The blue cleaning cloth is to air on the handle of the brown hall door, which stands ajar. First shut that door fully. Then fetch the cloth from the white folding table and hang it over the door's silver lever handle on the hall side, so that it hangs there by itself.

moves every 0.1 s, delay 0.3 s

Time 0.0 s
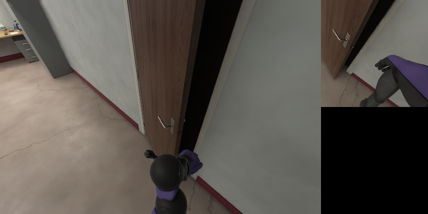C543 R520633301500600500570500572093t515490622i521603619m504605623r487605619l472601598e486645229 E544543

hold
R495499506501498500500
R488498514503495501500
R479497524506492502500
R473497531508490502500
R466495536510488502500
R462493538511487502500
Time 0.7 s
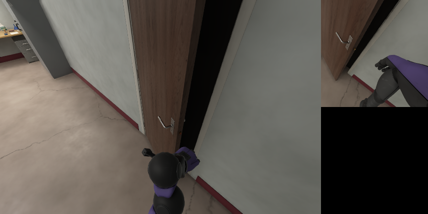C543 R517633305499600503567498575093t515490622i521603619m504605623r487605619l472601598e485645230 E544543

R459492538511487502500
R458492537512487502500
R457490536513488501500
R456490534513489501500
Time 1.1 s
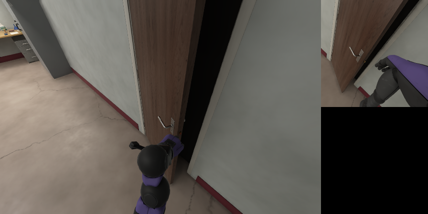C543 R503631320495599516553489584093t515490622i521603619m504605623r487605619l472601598e481645232 E544543

R454489533513490501500
R453489531513490501500
R460490525511492500500
R471493516508495500500e482500502
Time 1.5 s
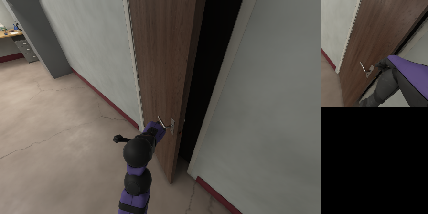C543 R485626335490595530539476589093t515490622i521603619m504605623r487605619l472602598e474645234 E544543

R481496509506497500500e484501500
R482498507505498500500
R487497508505498499500
R484496509505498500500
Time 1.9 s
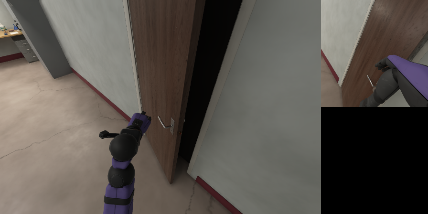C543 R471622344486590542531464588093t515490622i521603619m504605623r487605619l472602598e468644236 E544543

R476494511507497499500
R463491516510496499500
R450490518513496497500
R445490517515498496500
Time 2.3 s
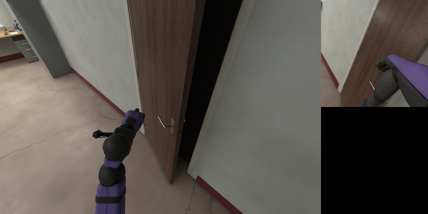C543 R464621347485587547528458586093t515490622i521603619m504605623r487605619l472602598e464644236 E544543

R443492511515500495500
R442493506515502493500
R443496498514505490500
R445499490513508488500
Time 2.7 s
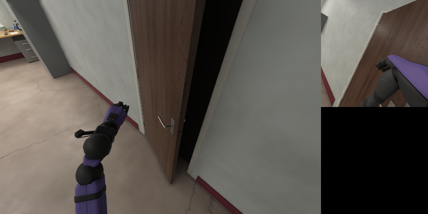C543 R447617354485579560522444580093t515490622i521603619m504605623r487605619l472602598e456644236 E544543

R453501483511509488500
R463502479508509488500
R474503480505508490500
R481502483504506492500
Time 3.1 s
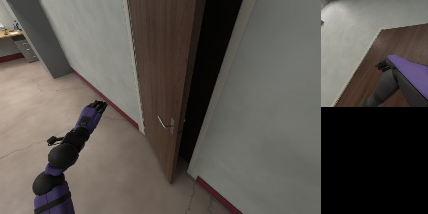C543 R422615353501565576518425564093t515490622i521603619m504605623r487605619l472602598e442643232 E544543

R489502489502504494500
R495501494
hold
hold
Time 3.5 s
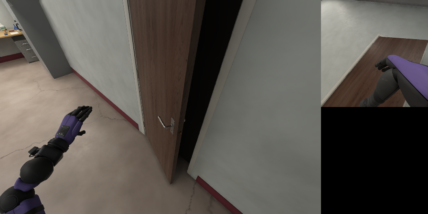C543 R412615346517558580514418556093t515490622i521603619m504605623r487605619l472602598e433643227 E544543

hold
B503500500
B511500500
B524500500
B537500500
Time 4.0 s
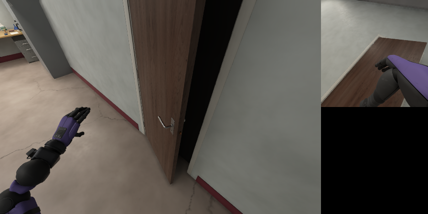C543 R412615345518558580513418556093t515490622i521603619m504605623r487605619l472602598e432643227 E544543

B549500501
B558500501
B565500501
B568500500
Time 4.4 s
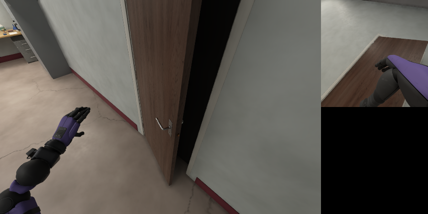C543 R412615345518558580513418556093t515490622i521603619m504605623r487605619l472602598e434643228 E544543

B569500500
B568500501
B564500501
B557500501
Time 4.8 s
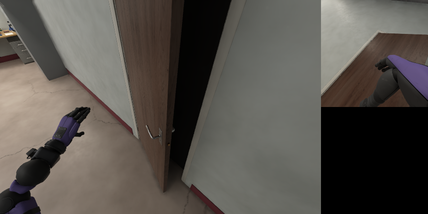C543 R412615345518558580513418556093t515490622i521603619m504605623r487605619l472602598e432643227 E544543

B547500500
B536500500
B524500500
B511500500
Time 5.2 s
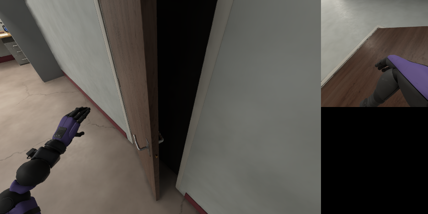C543 R412615345518558580513418556093t515490622i521603619m504605623r487605619l472602598e432643227 E544543

hold
hold
hold
hold
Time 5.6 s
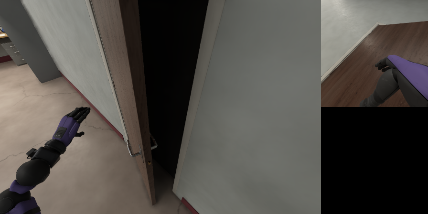C543 R412615345518558580513418556093t515490622i521603619m504605623r487605619l472602598e432643227 E544543

hold
R500501500
R500504500e500504500
R500508500e500508500
R500513500e500513500
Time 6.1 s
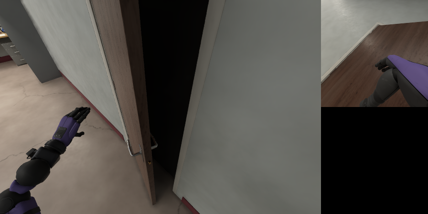C543 R412615345518558580513418556093t515490622i521603619m504605623r487605619l472602598e432643227 E544543

R500516500e500517500
R500521500e500521500
R500525500e501523499
R500527500e502523498
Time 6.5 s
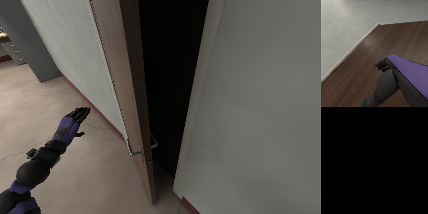C543 R412616345518558580513418556093t515490622i521603619m504605623r487605619l472602598e432642227 E544543

R500525500e501522499
R500521500e500522500
R500522500e500523500
R500523500e500523500
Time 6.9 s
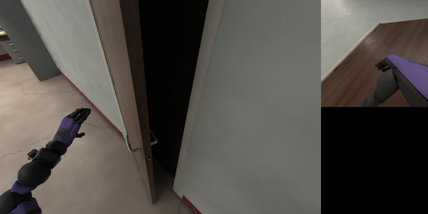C543 R412617345518558580513418556093t515490622i521603619m504605623r487605619l472602598e433642226 E544543

R500522500e500522500
R500521500e500522500
R500521500e500522500
R500523500e500523500
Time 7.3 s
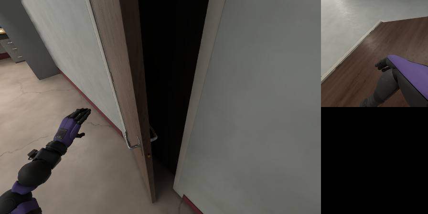C543 R412617345518558580513418556093t515490622i521603619m504605623r487605619l472602598e433642226 E544543

R500523500e500523500
R500523500e500523500
R500523500e500523500
R500522500e500523500
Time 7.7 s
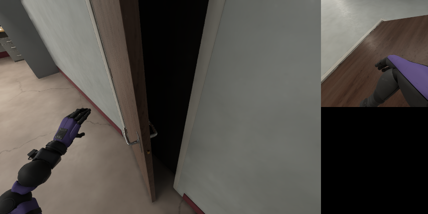C543 R412617345518558580513418556093t515490622i521603619m504605623r487605619l472602598e433642226 E544543

R500522500e500523500
R500523500e500523500
R500524500e500523500
R500523500e500523500
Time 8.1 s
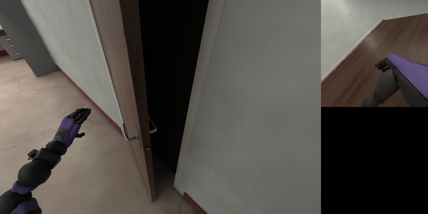C543 R412617345518558580513418556093t515490622i521603619m504605623r487605619l472602598e433642226 E544543

R500522500e500522500
R500521500e500522500
R500522500e500522500
R500522500e500522500
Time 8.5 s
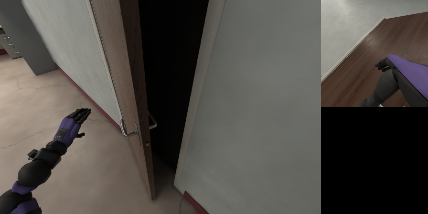C543 R412617345518558580513418556093t515490622i521603619m504605623r487605619l472602598e433642226 E544543

R500521500e500522500
R500521500e500522500
R500522500e500522500
R500520500e499521501
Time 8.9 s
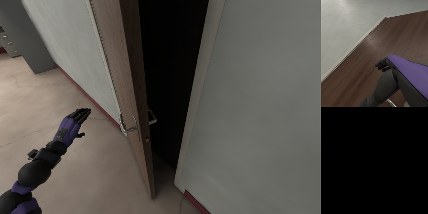C543 R412617345518558580513418556093t515490622i521603619m504605623r487605619l472602598e433643226 E544543

R500516500e498521502
R500511500e498516502
R500507500e499509501
hold
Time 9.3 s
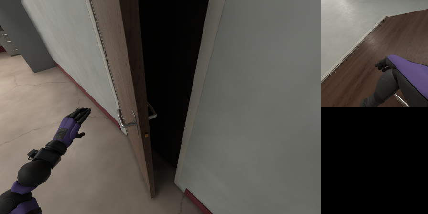C543 R412616345518558580513418556093t515490622i521603619m504605623r487605619l472602598e433642226 E544543

hold
hold
hold
hold
R506502505501504500500
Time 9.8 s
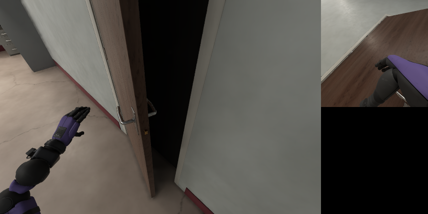C543 R412615345518558580513418556093t515490622i521603619m504605623r487605619l472602598e432643227 E544543

R513504510503508500500
R520505516504512499500
R524505517505514498500
R527503517507516497500
R530503516508516496500
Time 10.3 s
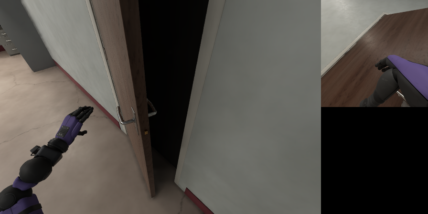C543 R415616348524556580517417553093t515490622i521603619m504605623r487605619l472602598e432642228 E544543

R535502517507514496500
R541501518506512496500
R543502519
R540503519501503499500
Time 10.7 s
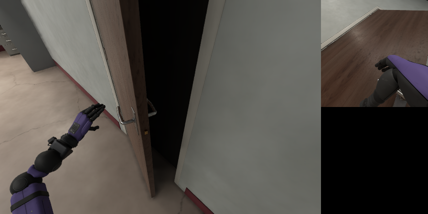C543 R427617354543547577523412541093t515490622i521603619m504605623r487605619l472602598e430637234 E544543

R535504516
R528503513
R521509510
R519515507498500499500
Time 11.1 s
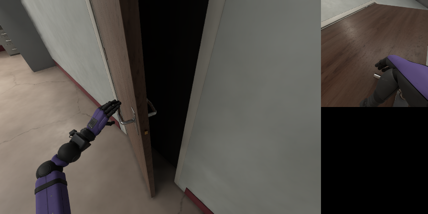C543 R444618362551542575524409535093t515490622i521603619m504605623r487605619l472602598e434635241 E544543

R524520508495500497500
R531520508491500495500
R535520508488500493500r498497501
R536519507486500492500r497496502
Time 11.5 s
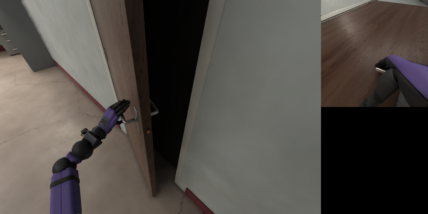C543 R453621366552543574523410536093t515490622i521603619m504605623r489608619l472602598e439636242 E544543

R536518507485500491500
R536517507485500490500r498497501
R536515507486499490500r499497501l500498501
R536515507487499489500
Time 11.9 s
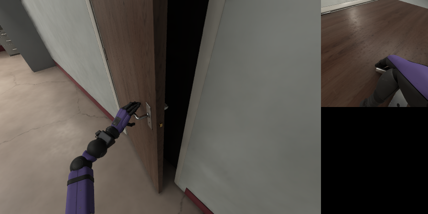C543 R464627369556547568514414548093t515490622i521603619m504605623r488607619l472603598e445638242 E544543

R537514508489500490500
R536512511492500491500
R536508515496499493500l500499501
R535506518499499495500r500498500
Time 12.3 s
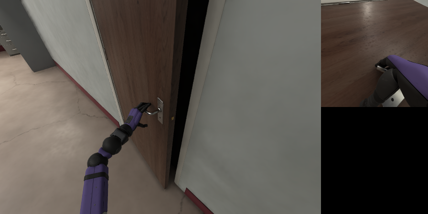C543 R480633372564551558500425566093t515490622i521603619m504605623r487605620l471602598e452638244 E544543

R530505517501499498500l501498501
R524503515502500499500l501497502
R517503510502500499500r500501500
R511503507r500502500l501497502
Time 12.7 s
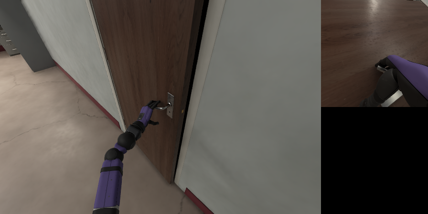C543 R494635379568547556492429570093t515490622i521603619m504605623r487604620l471603597e459636248 E544543

R506504502l501496502
R502504499
Rr501500500
Rl500496502
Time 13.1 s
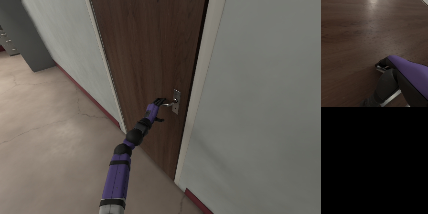C543 R500635383569546556491428569093t515490622i521603619m504605623r487605620l472602598e462632253 E544543

hold
R501503499
R503503501
R505503502
R506503503
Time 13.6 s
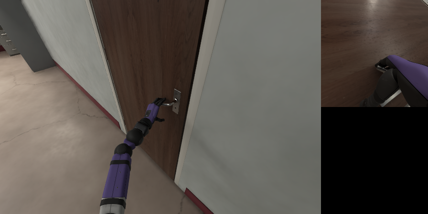C543 R500635384569546556491428569093t515490622i521603619m504605623r488606619l472599600e463631253 E544543

R506503504r500499500
R505503504l500497501
R505503503
R505503503l501497502
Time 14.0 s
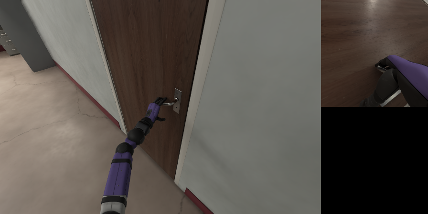C543 R502635385569545556491428569093t515490622i521603619m504605623r488606619l472599600e463630254 E544543

R505503504r500501500
R507503505l501496502
R501500499500500500500l501497501
Rm501504500l501499500
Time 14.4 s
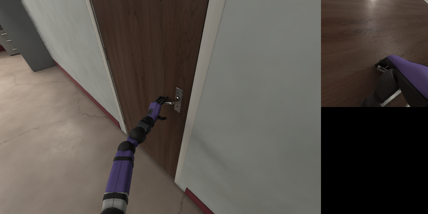C543 R503635387569545557491428568093t515490622i521603619m504604623r488605619l472598600e464628256 E544543

Rm500504500
hold
Rl499499500
hold
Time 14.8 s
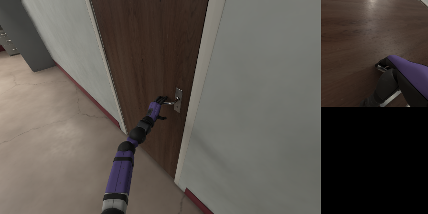C543 R503634387569544557490427568093t515490622i521603619m504604623r488606619l473597600e464629256 E544543

R501500502502500503500r500499500l499498501
R499496504508500507500
R497492507512500510500m500503499l500498501
R495488508514500513500l500496502
R495487508514500514500
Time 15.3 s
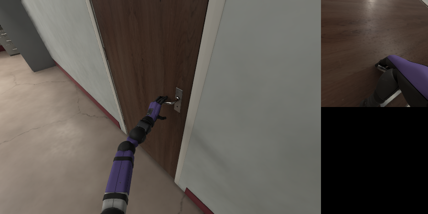C543 R503634387568545558492426567093t515490622i521604619m504604624r488606619l473597600e464628256 E544543

R495487507514500514500m500505499l500496502
R496488506513500513500l500496502
R497487506512500513500
R497486505511500511500m499505499l499498501
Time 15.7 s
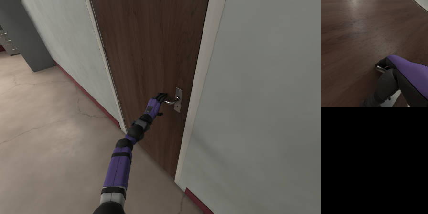C543 R500629390560544567505415552093t515490622i521604619m504603623r488605619l473595601e463625259 E544543

R498484504509500510500l499499500
R497481500506500507500l499500500
R494479495503500504500l499501499
R486481487l499503499
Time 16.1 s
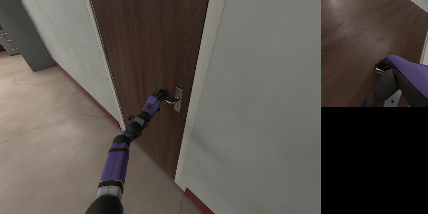C543 R497624392553542574519409538093t515490622i521604619m504604623r488605619l474592603e461621263 E544543

R476488476m500498500l499507497
R468494468m500497501l499508497
R466498465m500497501
R472499471
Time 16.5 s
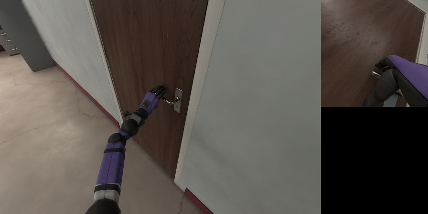C543 R494616389551541575523409534093t515490622i521604619m504609622r488605619l472595601e459623260 E544543

R485500484
R496500496
hold
hold
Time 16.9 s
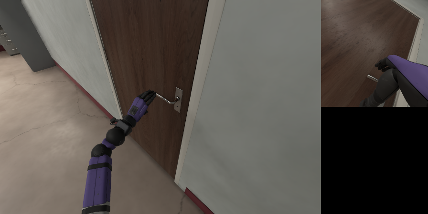C543 R482615378551542575523409535093t515490622i521604619m504606623r488605619l472601598e453634250 E544543

hold
hold
E505499
E524494
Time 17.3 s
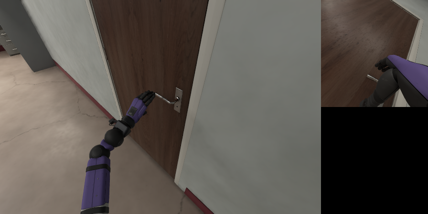C543 R481615376551541575523409534093t515490622i521604619m504605623r488605619l472602598e453634249 E544543

E553487
E588479
E619471
E643465
E656462
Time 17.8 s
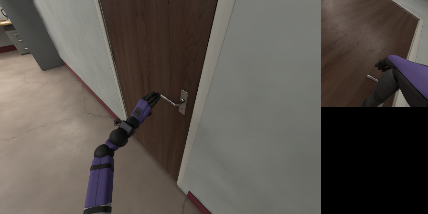C543 R488615377554541573524409533093t515490622i521604619m504605623r488605619l472602598e454635251 E547542

E658461
E649464
E629469
E600476
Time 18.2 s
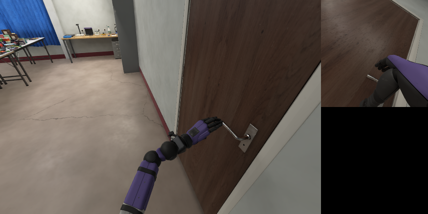C535 R570619359585541533538409515093t515490622i521604619m504605623r488605619l472602598e475638270 E579535

E564484
hold
hold
hold
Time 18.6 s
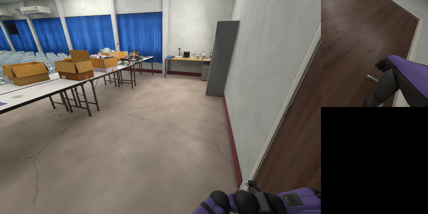C527 R632623299589541482541409492093t515490622i521604619m504605623r488605619l472602598e504642275 E611527

hold
hold
hold
hold
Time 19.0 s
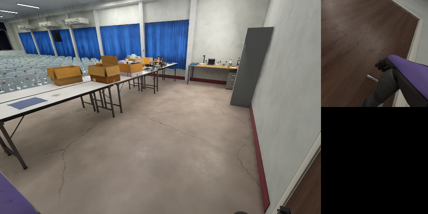C525 R640624283587541472539409488093t515490622i521604619m504605623r488605619l472602598e510643275 E618525

B498500501
B495500502
B490500503
B484500505
B479500506
B474501508
B470501509
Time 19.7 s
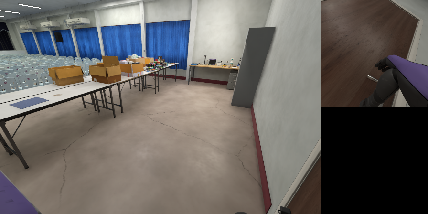C525 R640623283587541472539409488093t515490622i521604619m504605623r488605619l472602598e510643275 E618525

B465500511
B460501512
B456502514
B452502515
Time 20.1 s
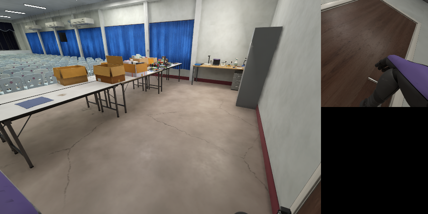C525 R640623283587541472539409487093t515490622i521604619m504605623r488605619l472602598e510643275 E618525

B448502516
B444504517
B440505518
B437506519
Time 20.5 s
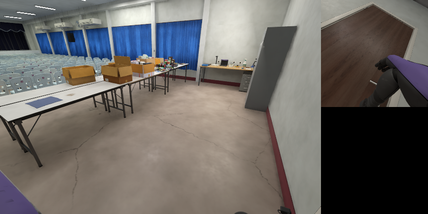C525 R640623283587541472539409487093t515490622i521604619m504605623r488605619l472602598e507643276 E618525

B434506520
B432508521
B429509522
B427511523
